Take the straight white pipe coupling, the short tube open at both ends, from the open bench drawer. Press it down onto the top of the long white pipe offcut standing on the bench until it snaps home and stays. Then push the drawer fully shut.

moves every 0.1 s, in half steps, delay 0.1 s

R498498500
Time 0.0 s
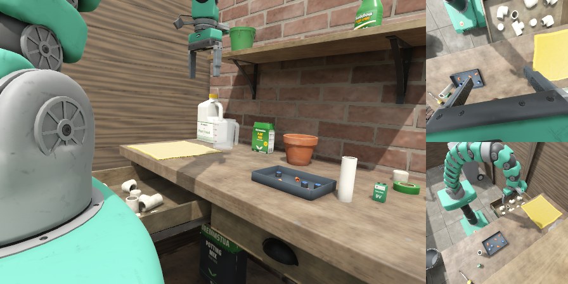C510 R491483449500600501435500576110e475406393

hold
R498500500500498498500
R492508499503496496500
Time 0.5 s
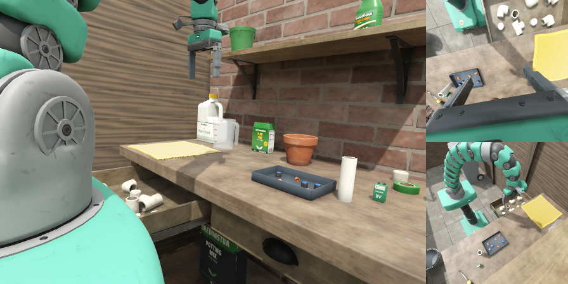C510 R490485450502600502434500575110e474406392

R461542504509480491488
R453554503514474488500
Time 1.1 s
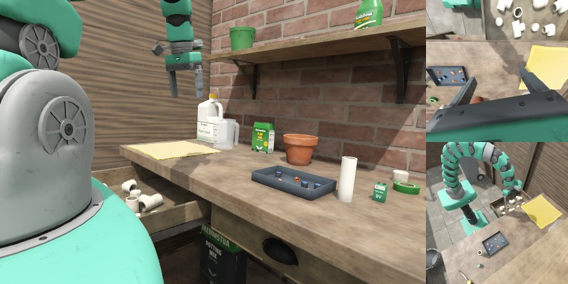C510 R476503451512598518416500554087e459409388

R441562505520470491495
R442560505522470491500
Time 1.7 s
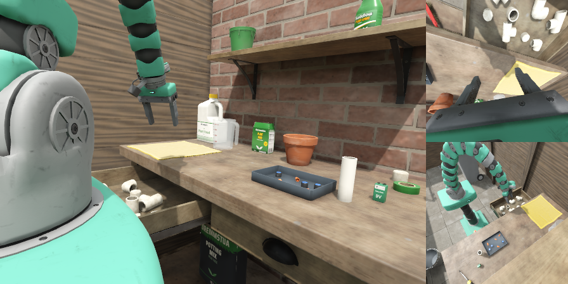C510 R457525453511590542403501524071e445420388

R439562504522470499495
R441566505522470499500
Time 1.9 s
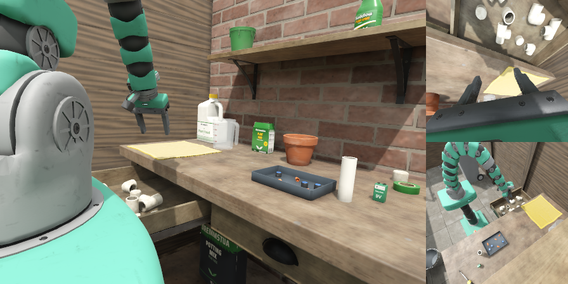C510 R450532453507586550401501513066e441426390

R442574505524472502495
R447582504522474501500
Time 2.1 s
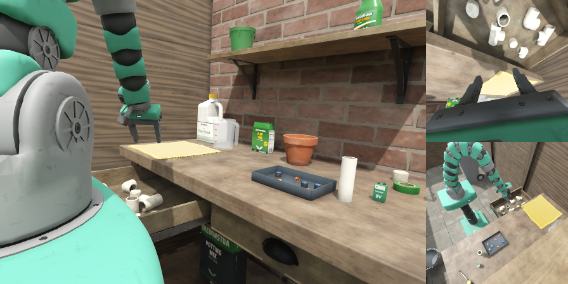C510 R444540454502582557400501502061e437434393

R453582505522478503497e455598531
R460586500520482503500e457606532
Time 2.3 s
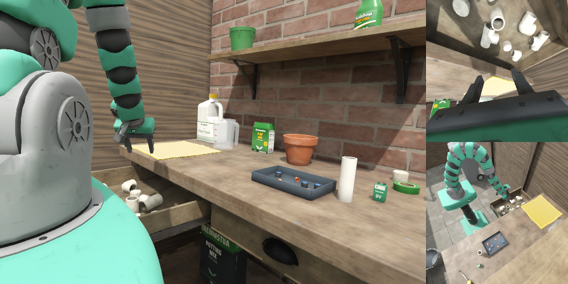C510 R439549455496577564400501493058e432444396

R467584501518486503497
R477584502515488504500
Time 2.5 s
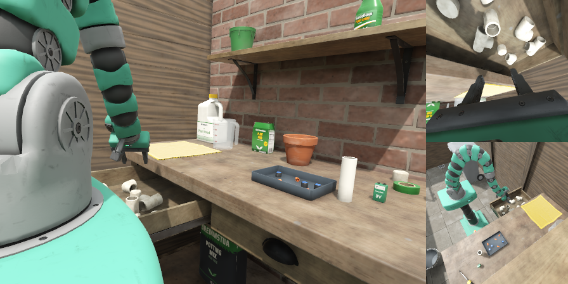C510 R435558454492573568401501487055e428455399

R485580504514492504500
R494570501512496504500
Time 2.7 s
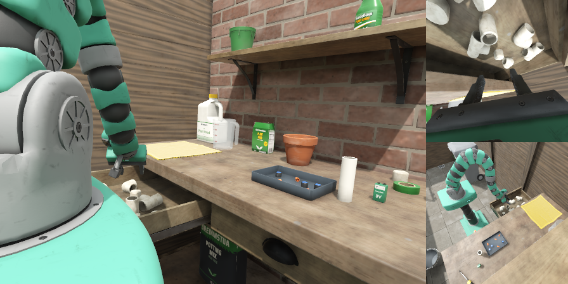C510 R433567455488569571401500483055e427466402

R494554501510498502500
R498534502506500501500
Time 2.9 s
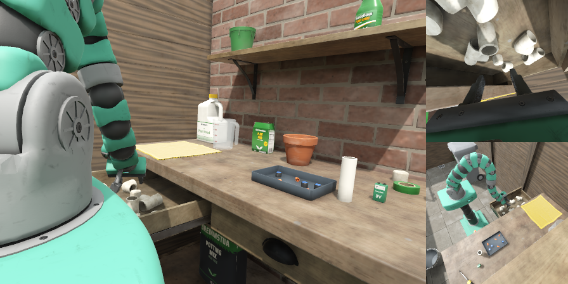C510 R432575455487566574402500482055e426475404

R500516502
R500506500
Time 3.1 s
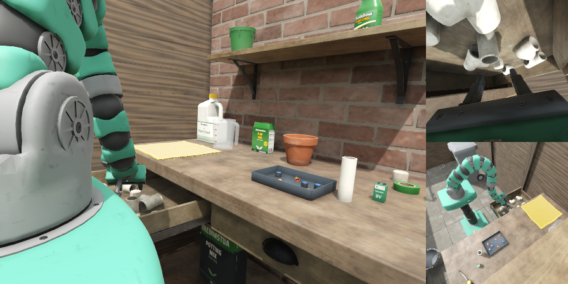C510 R432578455487565575402500482055e426477405

hold
hold
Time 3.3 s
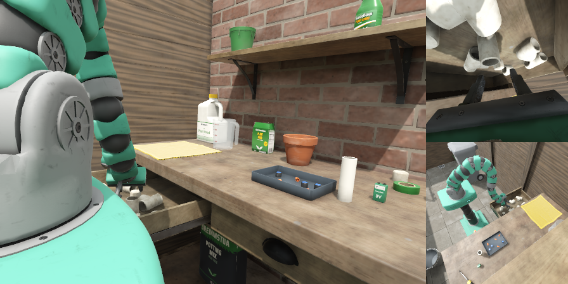C510 R432578455487565575402500482055e426478405

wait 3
R500496500
hold
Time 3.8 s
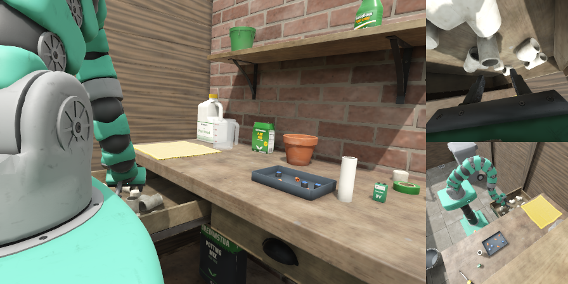C510 R432578455487565575402500482055e426477405

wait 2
R500500498
R503506496
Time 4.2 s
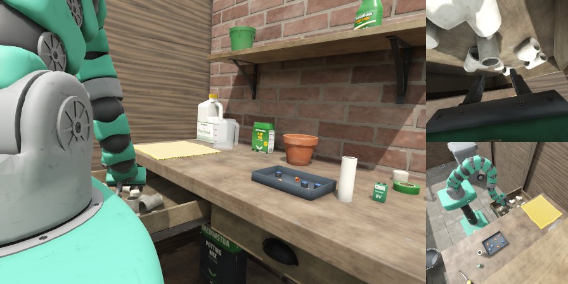C510 R432578455487565575402500482055e426478405

R507518495
R509528495
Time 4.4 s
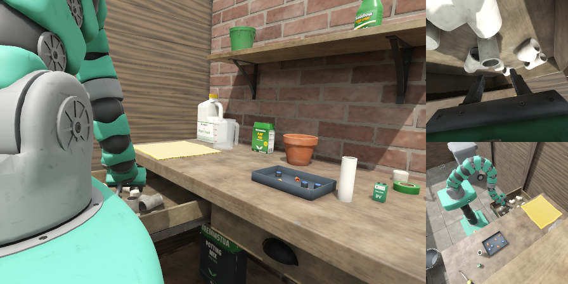C510 R433580455487565575402500482055e427480405

R509534497502500500500
R507532497
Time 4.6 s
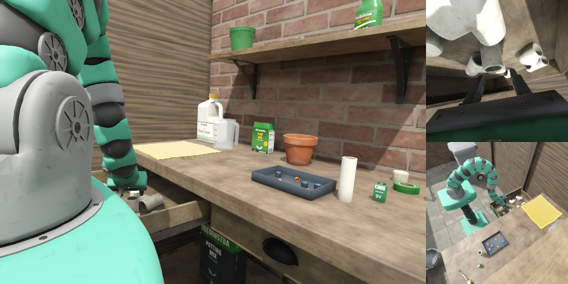C510 R434583454487565575402500482055e428484407

R503524496
R501512496
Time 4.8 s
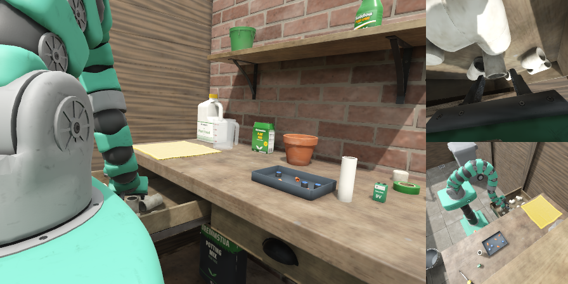C510 R434587454486564576402500482055e428487407

R500504498
hold
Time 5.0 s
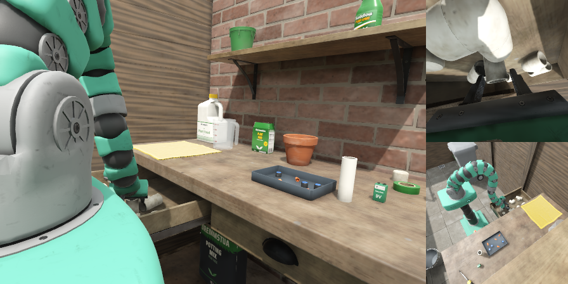C510 R434588454486564576402500482055e428488407

R500498500500500500460
R500496498500500500460
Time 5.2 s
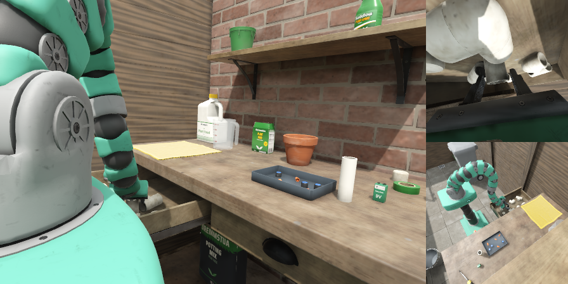C510 R434588454486564576402500482055e428488407

R500496498500500500460
R500498500500500500460
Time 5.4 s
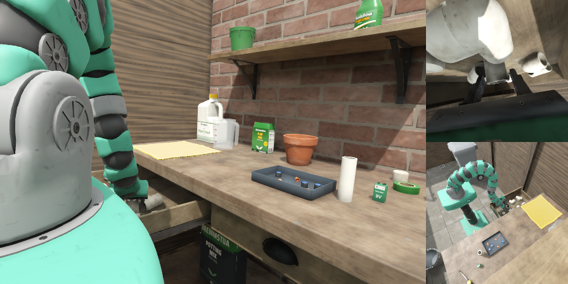C510 R434588454486564576402500482040e428488407

R500498500500500500490
R500498500500500500490
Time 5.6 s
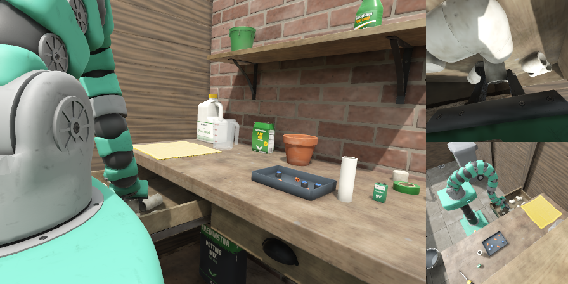C510 R434588454486564576402500482040e428488407

R500498500500500500490
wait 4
R500494500
R500488500
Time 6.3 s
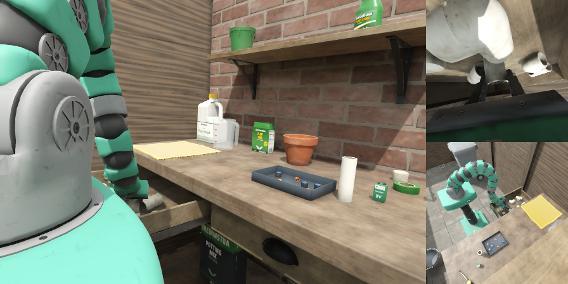C510 R434588454486564576402500482040e429487407

R500470498500502500500
R502450498500504500500
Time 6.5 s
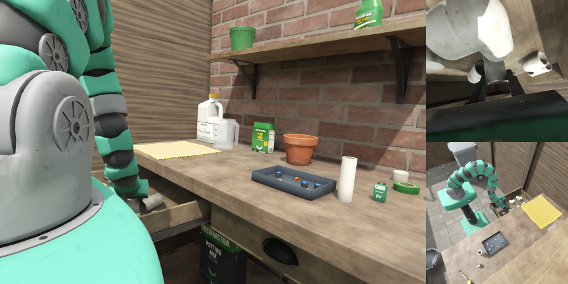C510 R434586454486564576402500482040e428485407

R504426499500506500500
R506406501500506500500
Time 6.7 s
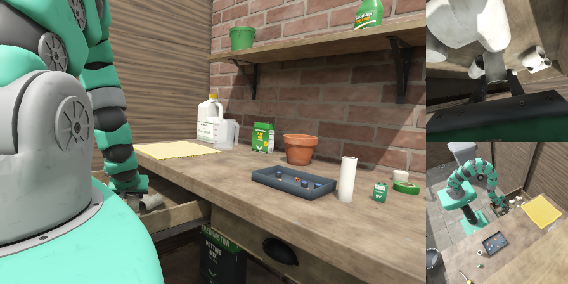C510 R435580454488564576401500484040e428478405

R508392501500506500500e493398465
R508388501500508500500
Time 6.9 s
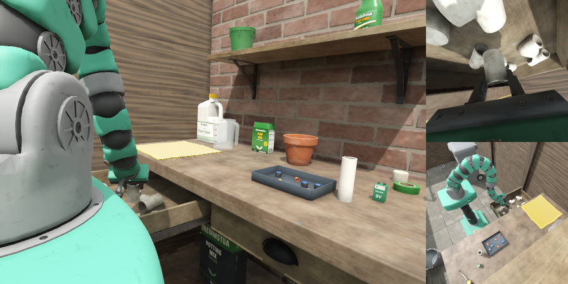C510 R436570454489564576401500486040e427466401

R510386500500508500500
R510384502500508500500
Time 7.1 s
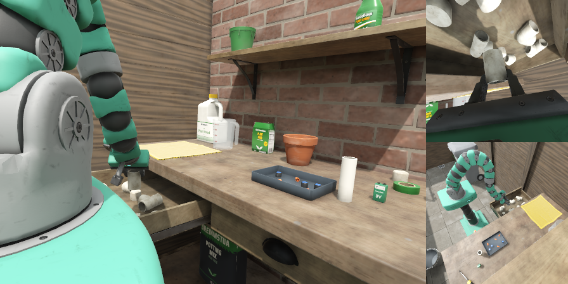C510 R437558453491564576401500489040e428454396

R520386499500510498500
R529390496500510498500
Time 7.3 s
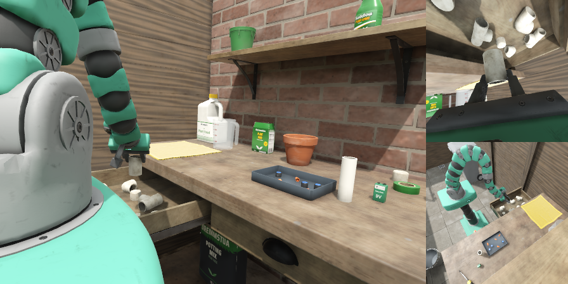C510 R438546453494565576400500492040e429443390

R546398491501512496500
R561404487501516496500
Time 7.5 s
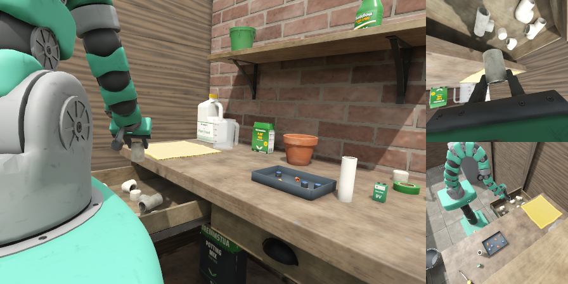C510 R442534452497565576400501496040e433433384

R577416484501518496500
R591432478501520494500
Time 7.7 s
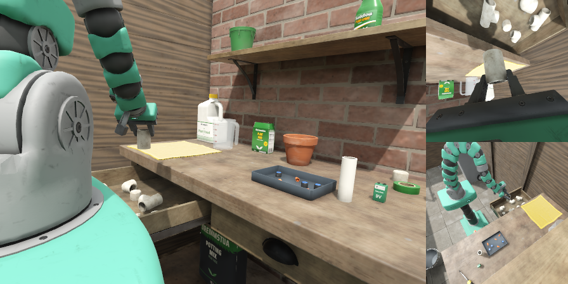C510 R449525450502565576400502502040e437425378

R601450476499520492500
R608466473499520492500
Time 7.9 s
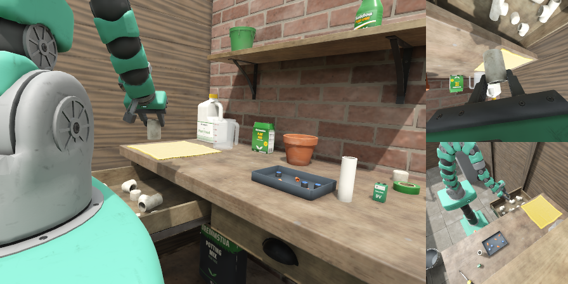C510 R459518448509564576400504508040e441421374

R612478473499520494500
R614486471499520492500
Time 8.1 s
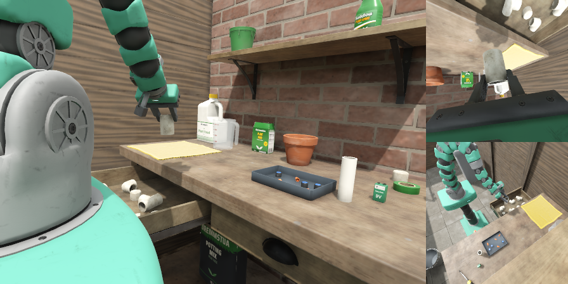C510 R471515445516564575401506515040e446419372

R616492470497520491500
R614496470497520491500
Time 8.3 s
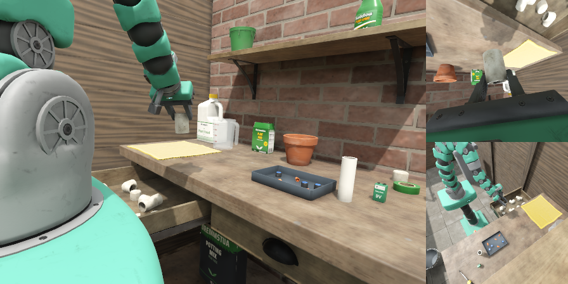C510 R483514441522564573403509522040e452419371

R615496468497520493500
R613496467497520493500
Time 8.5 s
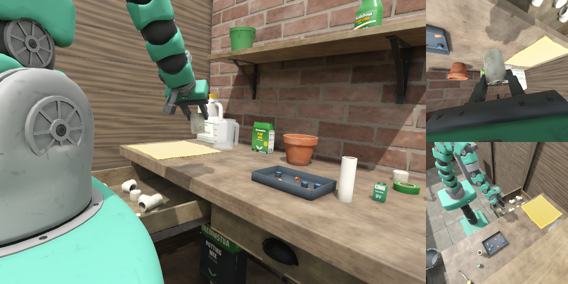C510 R495514438529564571405511528040e457419371

R615496466497520491500
R615496468497520491500
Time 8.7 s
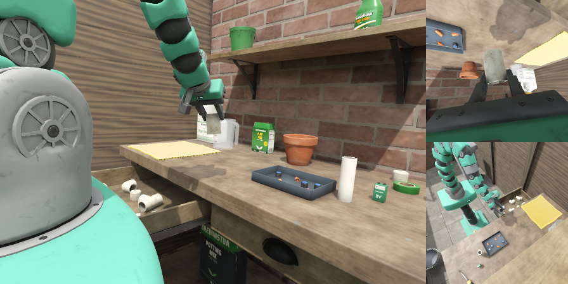C510 R507513435535565568407514535040e463419371

R615496468497520493500e543510509
R616494468495520493500e545510509
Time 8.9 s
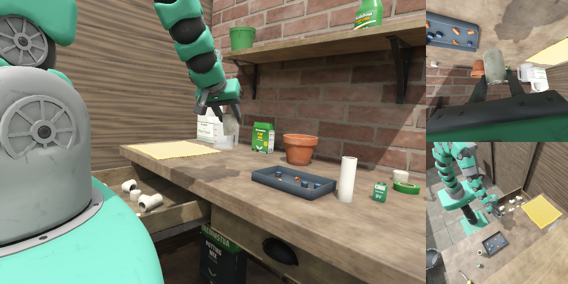C510 R519513431541565564410516541040e469419371

R614492470495520491500e549510508
R613492467497520491500e552510506
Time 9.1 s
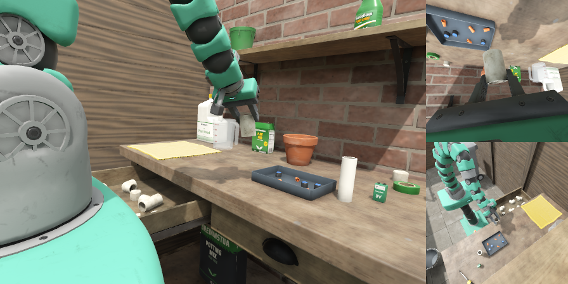C510 R532513428547565560414519547040e475420371

R609496467497518493500e554512506
R606498468497518495500e555514509
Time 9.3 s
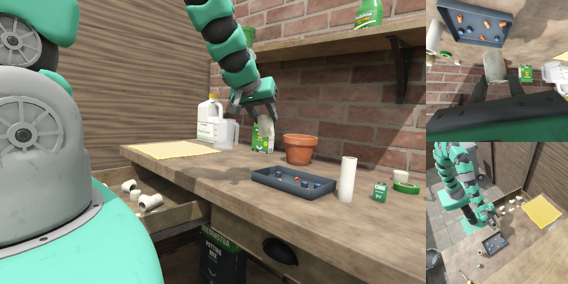C510 R544513424552565556417521552040e481421371

R602502470497516495500
R596508471497512495500
